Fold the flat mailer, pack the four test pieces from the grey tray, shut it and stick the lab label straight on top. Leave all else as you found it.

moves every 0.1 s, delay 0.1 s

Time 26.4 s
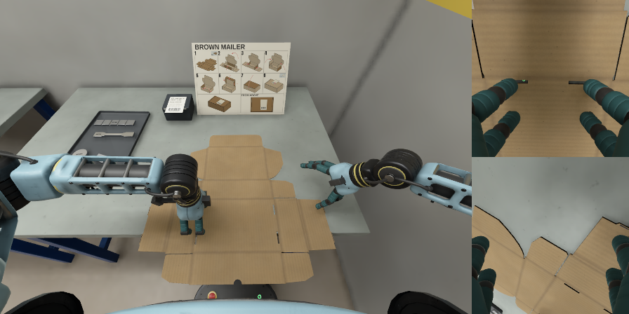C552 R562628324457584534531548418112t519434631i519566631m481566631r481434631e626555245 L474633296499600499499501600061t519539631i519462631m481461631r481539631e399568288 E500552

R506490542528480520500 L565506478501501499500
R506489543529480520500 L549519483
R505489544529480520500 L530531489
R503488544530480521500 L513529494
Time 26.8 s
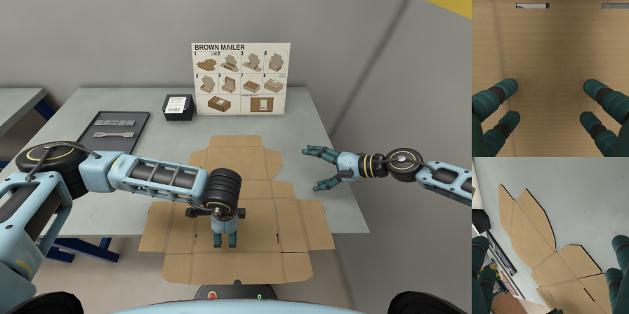C552 R563624336432561541534575443112t519434631i519566631m481566631r481434631e625558249 L494635290499600500499500600061t519539631i519462631m481461631r481539631e419573297 E500552

R502487544530480521500
R501487544529480522500
R502488540527481520500
R501492529520486515500 Li500499500
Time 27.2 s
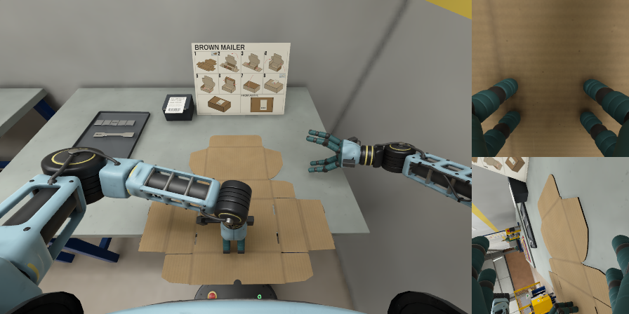C552 R564620350413532537524594477112t519434631i519566631m481566631r481434632e620567262 L498642288500600500499500600061t519539631i519462631m481461631r481539631e423577297 E500552

hold
hold
hold
Lr500500501
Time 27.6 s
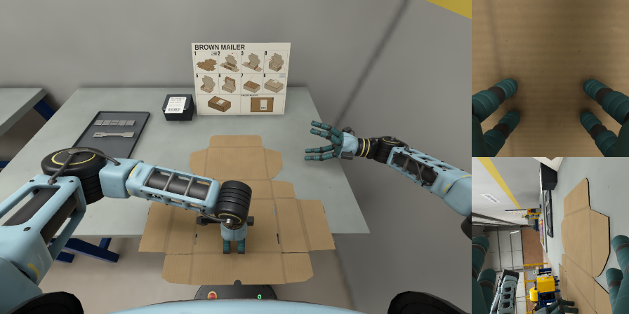C552 R564618357405514529513599496112t519434631i519566631m481566631r481434632e611575273 L498642288500600500499500600061t519539631i519461631m481461631r481539631e423577296 E500552

Lt500501501
hold
hold
R498499499 Li500498500
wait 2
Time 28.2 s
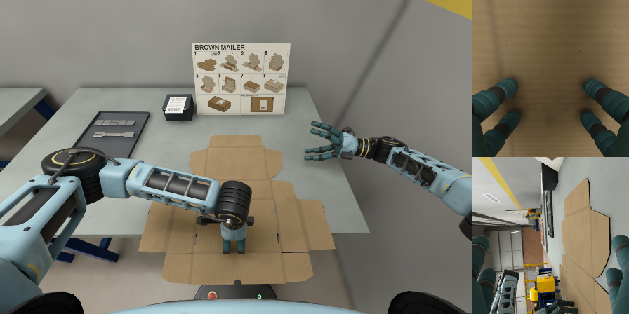C552 R564618358405514529513599496112t519434631i519566631m481566631r481434632e611576273 L498642288500600501499499600061t519539631i519462631m481461631r481539631e423577297 E500552

Lt500501500
Li500499501
Lm500499501
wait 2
R496505501501500503500 L499504499503500500500
R493510503502500505500 L499504499506500500500
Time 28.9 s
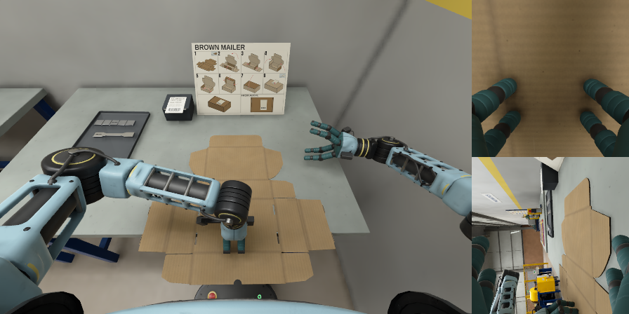C552 R564618358405514529513599496112t519434631i519566631m481566631r481434632e611576273 L498642288500600500499500600062t519539631i519460632m481461631r481539631e423577297 E500552

R491515504502500506500 L499504498508500500500t500501499
R490516505502500507500 L499504498509500500500i500500499
R490518504502500507500 L499505498510500500500
R488516504502500507500 L499505498509500500500
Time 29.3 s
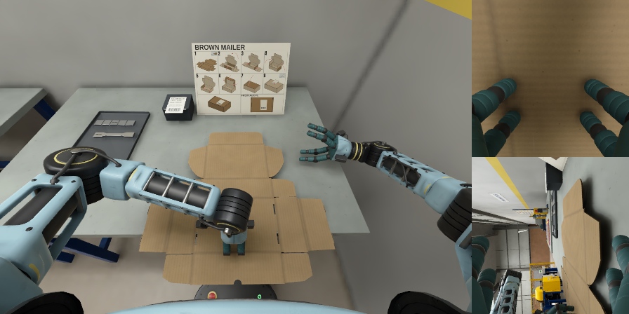C552 R562622359405507529506600498112t519434631i519566631m481566631r481434632e607580276 L498642288500600509499491600063t519540631i519460631m481461631r481539631e424577297 E500552

R477512502 L499505499507500501500t500499501
R465507501
R455502500e500501500 Lm500499500
R451500499 Lr500499500
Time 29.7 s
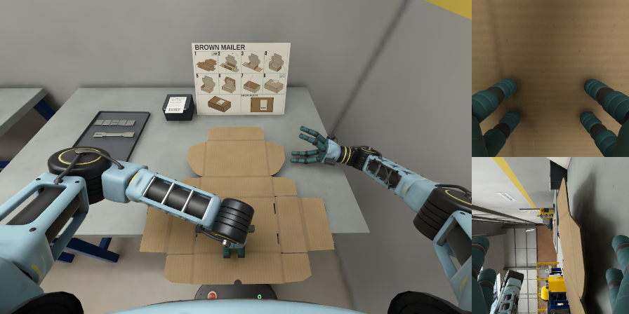C552 R556626360404501529501600499112t519434631i519566631m481566631r481434632e601585279 L498642288500599516499484599063t519539631i519461631m481461631r481539631e425577297 E500552

R450499498
R452499498 L499505501499500500500
R465498498500500500500 L498505501496500500500
R480497499500499500500 L498506501493500500500
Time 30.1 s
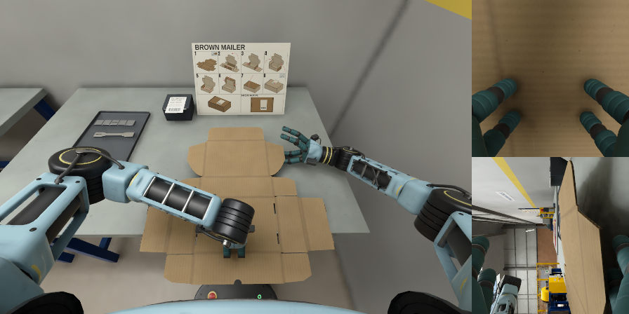C552 R539626360404501529501600499112t519434631i519566631m481566631r481434632e601585279 L498642288500599516499484599062t519539631i519460631m481461631r481539631e425577297 E500552

R492496499 L498508502490500500500t500499500i500501501
R497495499500498500500 L499509502489500500500
R498494499 L498510502488500500500
R499492499501498501500 L499511502488500500500t500499500r500499500
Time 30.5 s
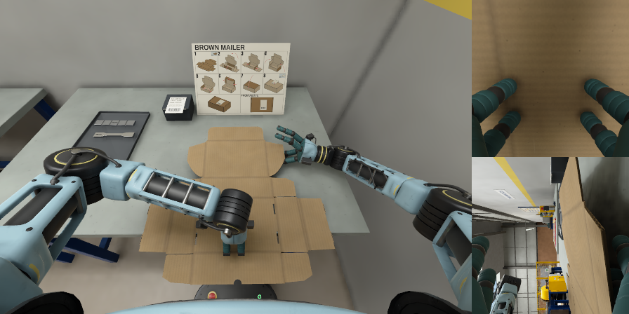C552 R536625360404501528501600499112t519434631i519566631m481567631r481434632e600585279 L498642288500600508499492600063t519540631i519461631m481461631r481539631e424577297 E500552

R500481498501494503500m500498501
R501469497501490504500 L498511501494500500500
R502459494501487505500 Li500501500
R502455491501486505500 Lm500499501
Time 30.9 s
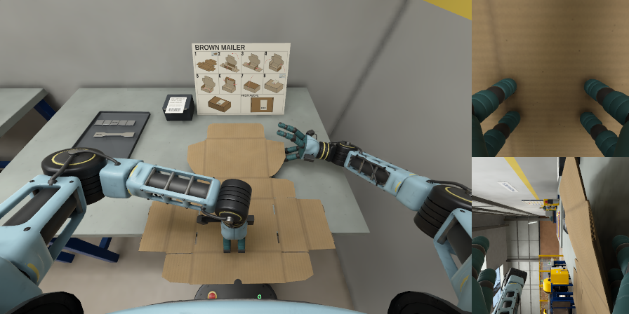C552 R536620359403499523499600500112t519434631i519566631m481568630r481434632e600584280 L498642289500600499499501600063t519539630i519460631m481461631r481539630e423577297 E500552

R500454486500487504500m500496502 L498511499
R497455482499489503500m500495502 Li500502500r500500501
R494457478498490503500m500493503e518480494
R492459476497491503500 Li500501500
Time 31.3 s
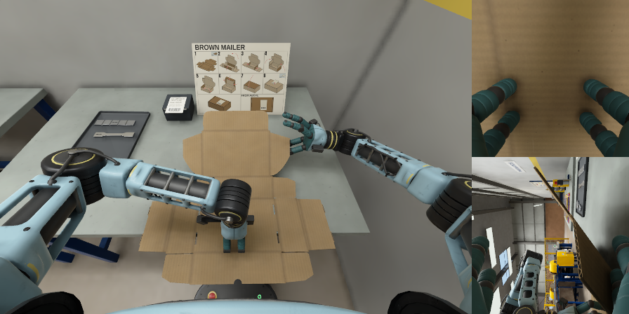C552 R536605354401495509495600500112t519434631i519566631m481570630r481434632e603579281 L498642289500600500499500600062t519539630i519461631m481460631r481538630e423577297 E500552

R489463472495492502500m500492503 Lt499500501
R487467468493493502500m500492503 Lt499500502r500501502
R486473463492493501500m500492503 Lm500500501
R485480461491493500500
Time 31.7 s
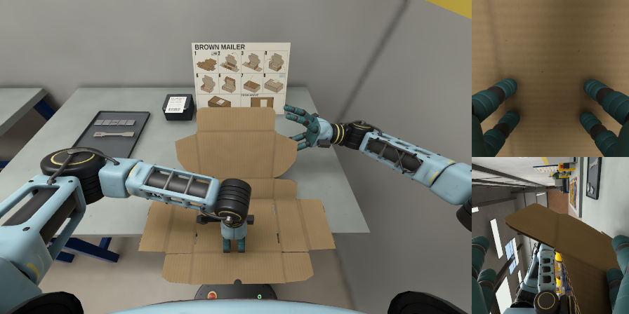C552 R533593345400493501493600494112t519434631i519566631m481566631r481434632e610573277 L498642289500600499499501600062t519539631i519461631m481460631r481538631e423577297 E500552

R484493461491492498500 Lm500501500
R484507462492492496500
R485520464493493495500
R488528467495494494500m500501500
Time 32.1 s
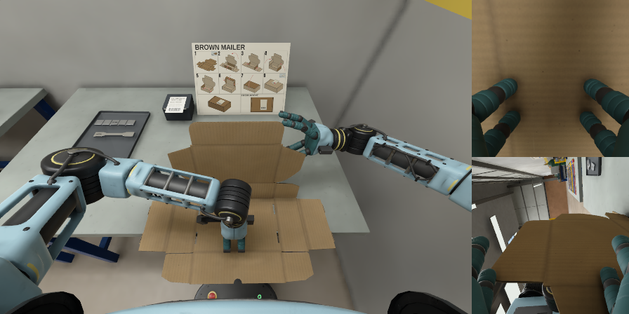C552 R528591333400496494496599485112t519434631i519566631m481560633r481434632e615570272 L498642289500600500499500600062t519539631i519461631m481461631r481539631e423577297 E500552

R492533471m500503499
R496534476m500505498e501505495
R499531481m500507497
R500525485m500508497
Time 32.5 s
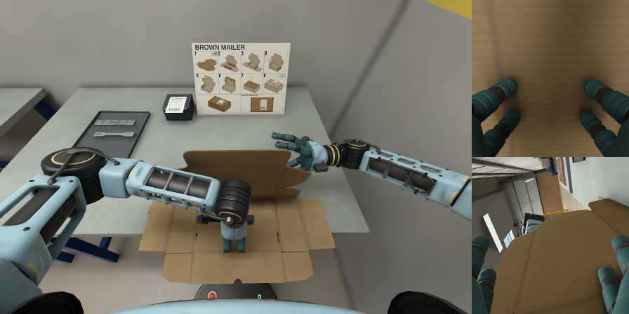C552 R526601324400499490501598481112t519434631i519566631m481559634r481434632e616571269 L498642289500600500499500600062t519539631i519461631m481461631r481539631e423577297 E500552

R500516490m500509497
R500509494m500509497 Lt499499500
Rm500510496 Li500499500
R499502498m500511495
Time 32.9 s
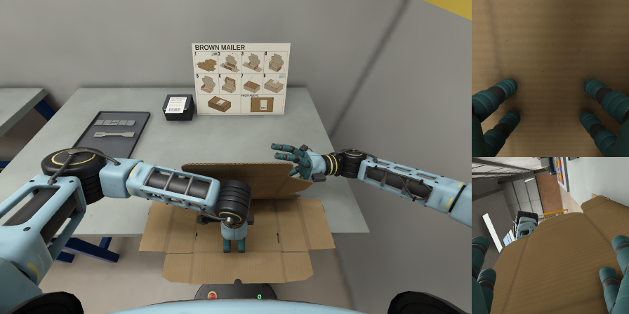C552 R526606322400499490501598482112t519434631i519566631m481560633r481434632e616572268 L498642289500600500499500600062t519539631i519461631m481461631r481539631e423577297 E500552

Rm500512495
Rm500514494
Rm500514494 Lr500502501
R500500501t500506500i500494500m500503497r500505500
R500496510t500512500i500488500m500492499r500511500 Li500500501
